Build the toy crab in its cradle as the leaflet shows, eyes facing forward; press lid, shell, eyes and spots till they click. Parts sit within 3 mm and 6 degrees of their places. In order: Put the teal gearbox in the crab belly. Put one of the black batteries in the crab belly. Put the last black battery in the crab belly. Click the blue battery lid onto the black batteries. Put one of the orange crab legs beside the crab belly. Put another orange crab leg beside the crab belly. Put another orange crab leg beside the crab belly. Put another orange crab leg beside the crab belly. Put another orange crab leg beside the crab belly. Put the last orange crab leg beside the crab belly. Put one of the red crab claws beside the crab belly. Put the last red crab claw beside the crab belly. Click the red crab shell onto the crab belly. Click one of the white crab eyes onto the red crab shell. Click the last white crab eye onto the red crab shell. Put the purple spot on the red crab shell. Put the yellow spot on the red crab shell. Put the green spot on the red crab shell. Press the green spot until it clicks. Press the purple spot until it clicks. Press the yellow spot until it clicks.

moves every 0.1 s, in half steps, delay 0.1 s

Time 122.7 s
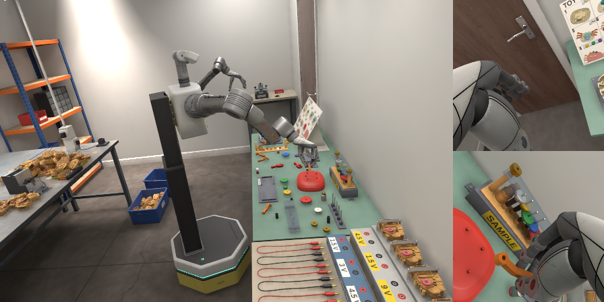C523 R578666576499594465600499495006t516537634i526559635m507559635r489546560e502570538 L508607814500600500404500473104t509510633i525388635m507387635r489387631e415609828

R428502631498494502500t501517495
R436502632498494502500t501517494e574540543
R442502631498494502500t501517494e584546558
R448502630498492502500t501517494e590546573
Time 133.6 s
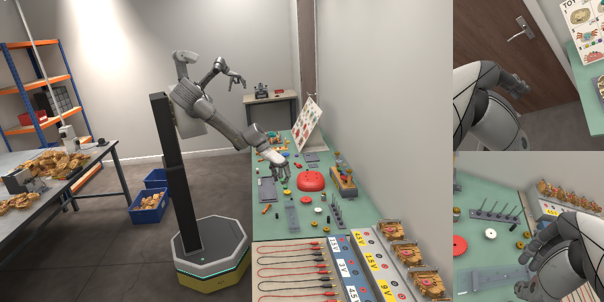C523 R535659526499600499571500430023t515531634i526570636m507570635r489543571e451551532 L508607814500600500404500473104t509510633i526388635m507387635r490457572e415609828

R460498399502514498500
R473500433500510498500
R485500466
R494498489
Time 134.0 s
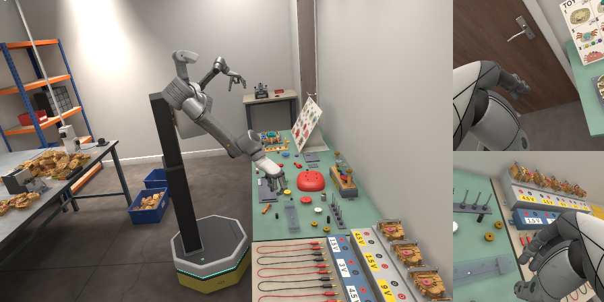C523 R530659511500600501566501425023t515531634i526570636m507570635r489543571e446550532 L508607814500600500404500473104t509510633i526388635m507387635r490457572e415609828

hold
hold
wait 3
R499498504
hold
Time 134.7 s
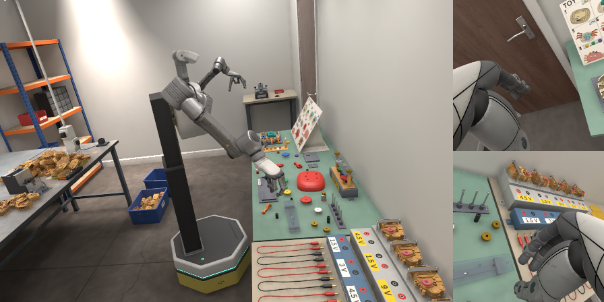C523 R530659511500600500566500425023t515531634i526570636m507570635r489543571e446550532 L508607814500600500404500473104t509510633i526388635m507387635r490457572e415609828

hold
hold
B500497498
B501489492
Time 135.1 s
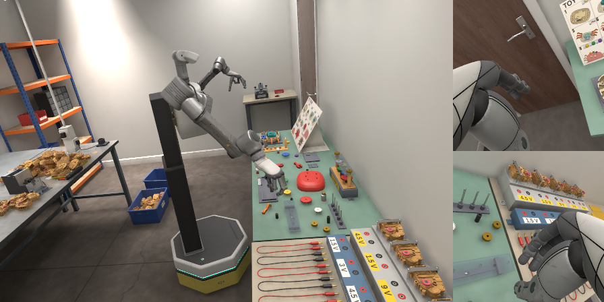C523 R529659511500600500566500425023t515531634i526570636m507570635r489543571e446550532 L508607814500600500404500473104t509510633i526388635m507387635r490457572e416609828

B501476483
B502463473
R500510488 B502452465
B502443459
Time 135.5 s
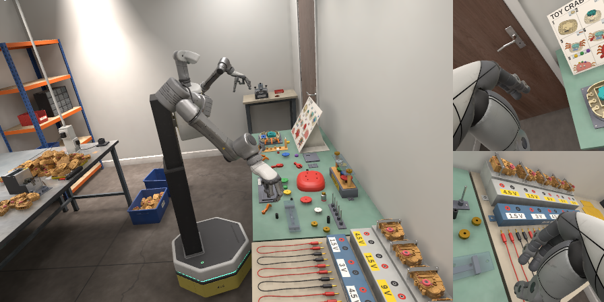C523 R522659491500600500560500420023t515531634i526570636m507570635r489543571e441550518 L522607795500600500402500480104t509510633i526388635m507387635r490457572e431609815

B501437455
B501433451
B501432450
B502433451
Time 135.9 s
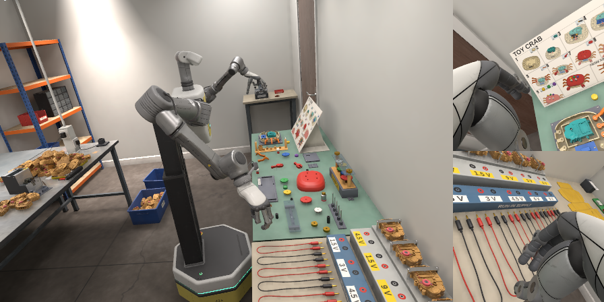C523 R504659452500600500549500413023t515531634i526570636m507570635r489543571e426550490 L545607754500600500400500493104t509510633i526388635m507387635r490457572e457609786

B502437455
B501444459
B501453465
B501464473
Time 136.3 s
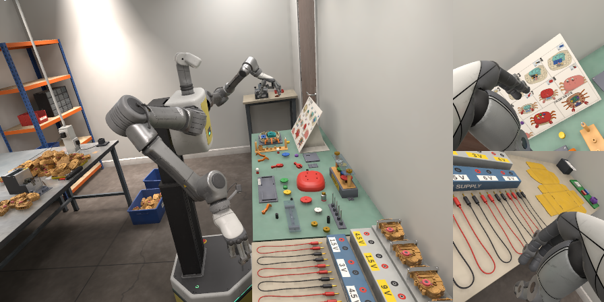C523 R486660423500600501539501408023t515531634i526570636m507570635r489543571e415550472 L560606718500600501400500504104t509510633i526388635m507387635r490457572e473609764

B501476483
B501489492
hold
hold
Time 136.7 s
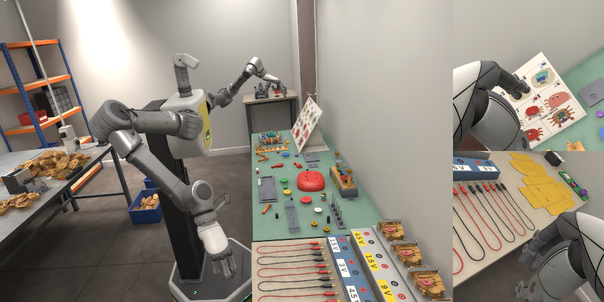C523 R478659413500600500535500406023t515531634i526570636m507570635r489543571e407550463 L564606704500600500400500508104t509510633i526388635m507387635r490457572e481609750

hold
hold
hold
hold
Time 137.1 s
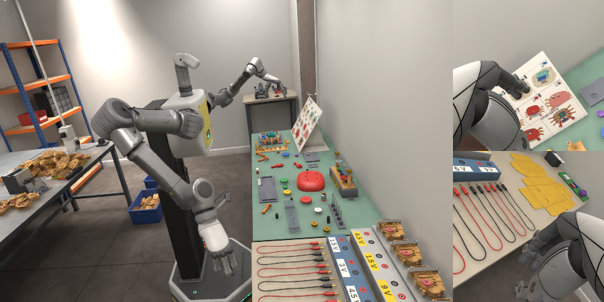C523 R478659414500600500535500406023t515531634i526570636m507570635r489543571e407550463 L564607705500600500400500508104t509510633i526388635m507387635r490457572e482609750

hold
hold
L498488502t500497501i500502501m500501500
L498476500t501493501i500506501m500505500
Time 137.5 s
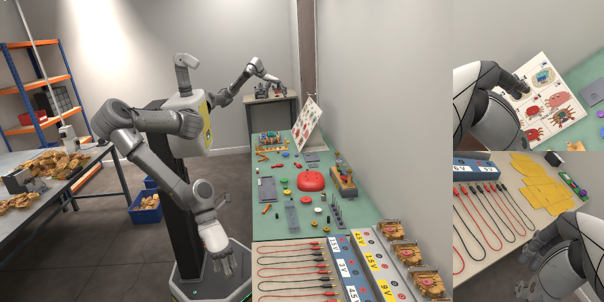C523 R478659413500600500535500406023t515531634i526570636m507570635r489543571e407550463 L564606705500600500400500508104t509510633i526388635m507388635r490457572e482608750

L498468498t502490501i500509501m500508500
L497468496t502490500i500508499m500510500
L503478481500502500500t501491500m500511500
L512492460500504500500t501491500m500511500
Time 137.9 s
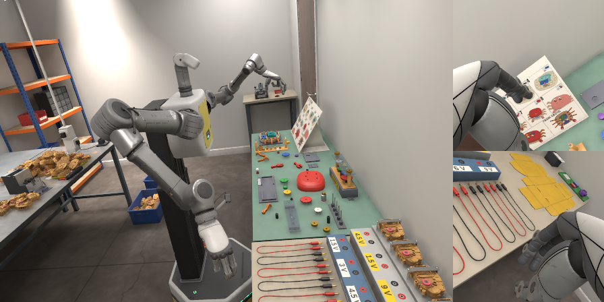C523 R478659413500600500535500406023t515531634i526570636m507570635r489543571e407550463 L564600703500600500400500509081t511497634i525400636m506399635r490457572e484603750

L526498423500508500500t502491500i500503499m500511500
L535498391500512500500t502490500i500507500m500511500e582482471
L538498368500514498500t502491500i500510500m500511500e608492451
L537498361498516498500t501491500i500510500m500511500e616504437
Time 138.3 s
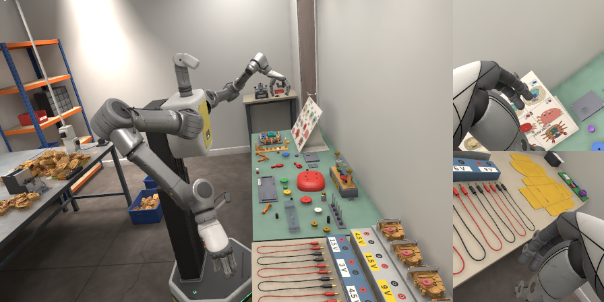C523 R478659413500600500535500406023t515531634i526570636m507570635r489543571e407550463 L571600683499600501401499516059t513485634i526407635m506413635r490457572e500600745

L532498357498516498500t501491500i500511500m500505500e604484439
L527498360498516498500t500498500i500511500m500505500e597480434
L517498362498514498500t500498500i500505500
L510502361498514498500t500498500i500505500
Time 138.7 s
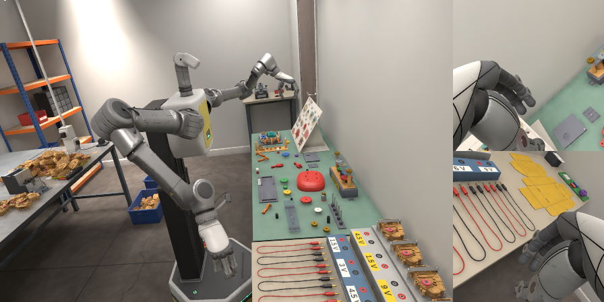C523 R478659413500600500535500406023t515531634i526570636m507570635r489543571e407549462 L577600655500600501403499526043t514479634i526419635m506421635r490457572e521596730

L502514360498516498500t500494499i500502500m500502499r500500499e579490421
L493530363498516500500t501481496i499509499m500509498r500500497e567494423
L482554371498514500500t500499500i500501500m501500500r499500500
L474574375498514498500t499505501r500500501
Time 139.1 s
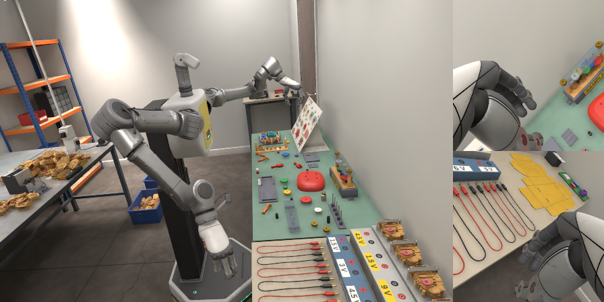C523 R478659413500600500535500406023t515531634i526570636m507570635r489543571e407550463 L577605630500600501406499535026t516468633i525425635m506426634r490456570e533595718

L465588380498514498500m500495501
L457592383498514500500
L448592387498514500500
L442592390498514500500
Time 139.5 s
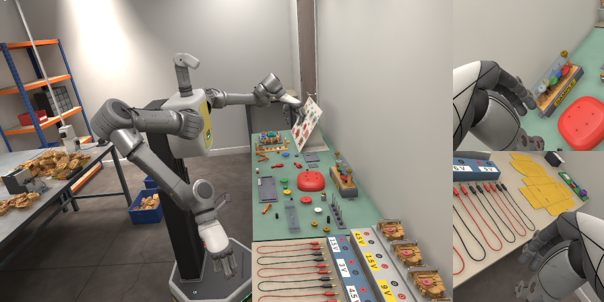C523 R478659413500600500535500406023t515531634i526570636m507570635r489543571e407550463 L569625601500600501411499545038t514477634i525422635m507422635r490456571e543610695

L434590393498512498500
L431588396498512498500
L425586396498512500500
L421586399498512500500
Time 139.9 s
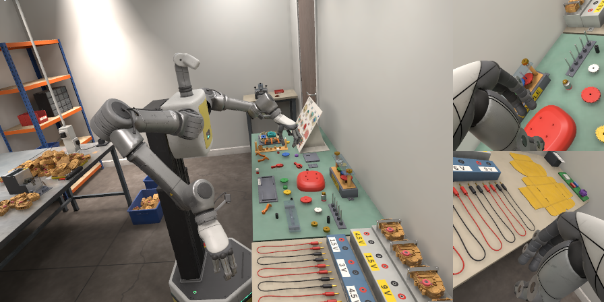C523 R478659413500600500535500406023t515531634i526570636m507570635r489543571e407550463 L555644579500600501415500552038t514477634i525422635m507422635r490456571e544623676

L417584400498512500500e485554407
L416582402498512500500e481548408
L414582404498512500500
L412584405498512500500
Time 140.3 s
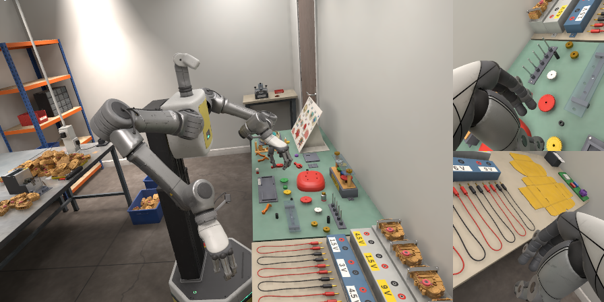C523 R478659413500600500535500406023t515531634i526570636m507570635r489543571e407550463 L541659561500600501419500558038t514477634i525422635m507422635r490456571e542631661

L415590412498510500500
L423596423498508500500e459546430
L447594450500506500500e465538457
L474580476e473530484
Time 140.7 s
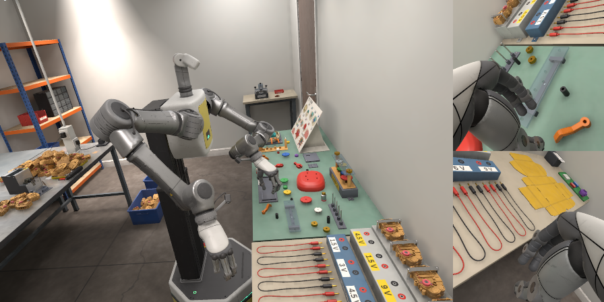C523 R478659413500600500535500406023t515531634i526570636m507570635r489543571e407550463 L523681542500600501423500564038t514477634i525422635m507422635r490456571e532643642

L493554495498502500500
L501528504
L501510504
hold
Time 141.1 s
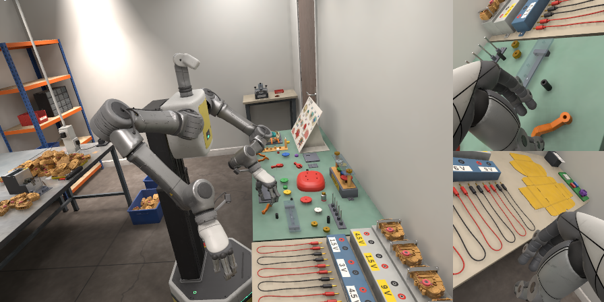C523 R478659413500600500535500406023t515531634i526570636m507570635r489543571e407550463 L523688541500600500424500565038t514477634i525422635m507422635r490456571e530647642

hold
hold
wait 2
L499496504
hold
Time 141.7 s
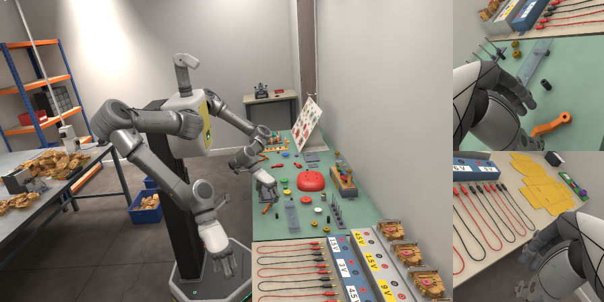C523 R478659413500600500535500406023t515531634i526570636m507570635r489543571e407550463 L523688541500600500424500565038t514477634i525422635m507422635r490456571e530647643

hold
L498498502
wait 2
L498504502t501495500i500503500m500503500
L500510502t501494500i500505500m500504500
L500518500t501494500m500505500
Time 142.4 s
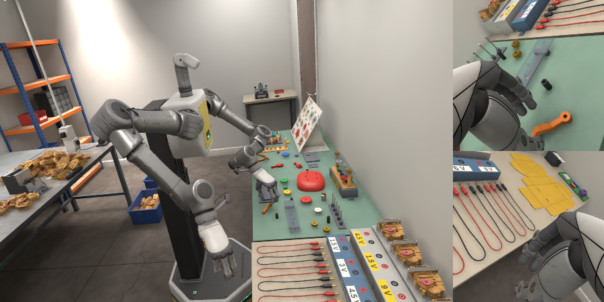C523 R478659413500600500535500406023t515531634i526570636m507570635r489543571e407550463 L523689541500600500424500565035t514474634i526424635m507423635r490456571e529647643

L500522500t501495500i500505500m500505500
L500526500t501496500i500505500m500505500
L500526500t501496500i500505500m500505500
L498518500t501496500i500505500m500505500
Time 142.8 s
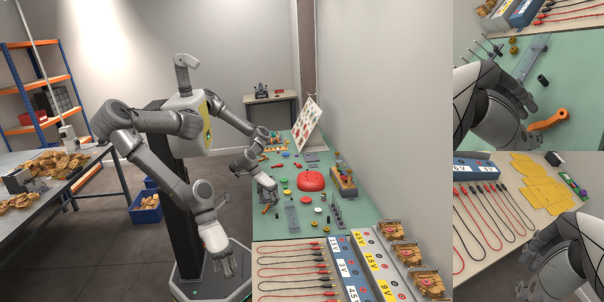C523 R478659413500600500535500406023t515531634i526570636m507570635r489543571e407550463 L523693541500600500424500565023t515469634i526429635m507429635r490456571e528648643

L498510502t501496500i500505500m500505500
L498504502t501496500i500505500m500505500
Lt501496500i500505500m500505500
Lt501496500i500505500m500505500
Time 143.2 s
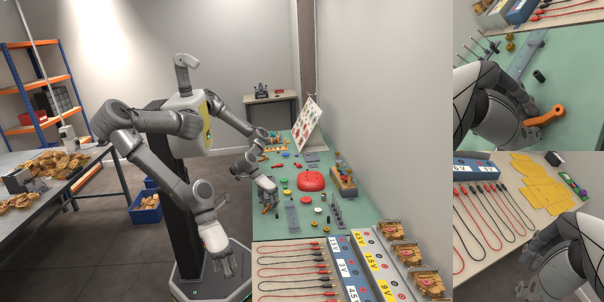C523 R478659413500600500535500406023t515531634i526570636m507570635r489543571e407550463 L523696541500600500424500565011t516463634i526436635m507436635r490456571e527650643

Lt500498500i500505500m500505500
Lt500497499i500502499m500501499
Lt501489497i499504498m500503498r500500498
Lt502482494i498506497m500505496r500500497
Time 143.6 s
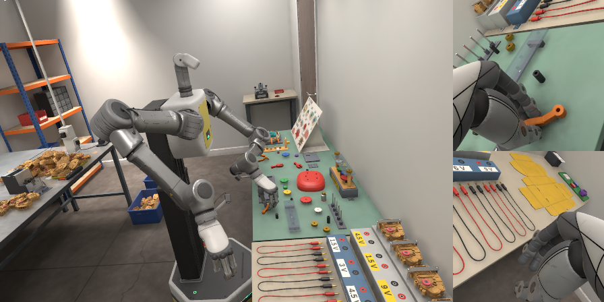C523 R478659413500600500535500406023t515531634i526570636m507570635r489543571e407550463 L523696541500600500424500565008t516463635i526439636m507438635r490456571e527650643

Lt502482493i498507497m500507496r500500497
Lt502483494i498509497m499508497r500500497
L498490502t501484495m499509497r500500497
L501478504t501485495i498510497r500500497e510488496
